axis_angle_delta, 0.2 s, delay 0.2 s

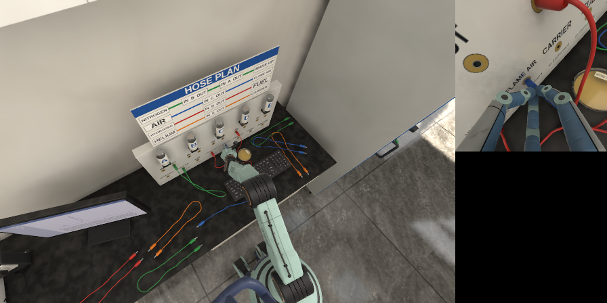R 681 -168 84, 71 -33 -62, -70 -26 -67, 2, tips 0 0 144, 8 12 150, -7 9 151. Base. Camera 168 169 1216, 39 -26 -89, -54 -84 1

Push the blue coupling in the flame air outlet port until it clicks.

position: 1.2 -0.1 0.0; rotation: -0.08 -0.90 0.43 1.2; gripper: 0.0; thumb: 0.0 0.2 -0.1; index: -1.3 -1.4 -0.7; middle: 1.4 -1.3 -0.9
base: 0.0 0.0 0.0
